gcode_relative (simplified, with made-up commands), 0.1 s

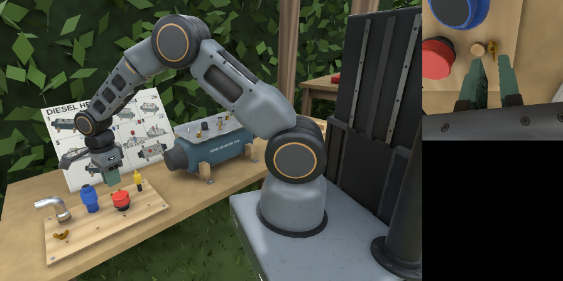R 498 -267 62, -1 0 -100, 55 -84 -1, 17. Base. Camera 308 394 429, -17 -90 -40, -97 22 -8

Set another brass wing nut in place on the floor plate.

G91 G1 X-0.1 Y0.1 Z-8.3 A0.0 B-0.2 C0.1 S16.8
